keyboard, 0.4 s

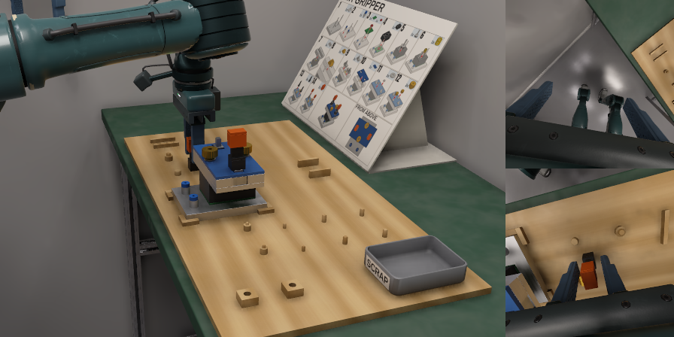R -98 441 1082, 0 100 0, -34 0 94, 34. L -402 230 1251, 0 100 0, 82 0 -57, 110. Base. Camera 484, 1 40 92, 100 -1 0

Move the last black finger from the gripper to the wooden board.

R> d10 r80 s20
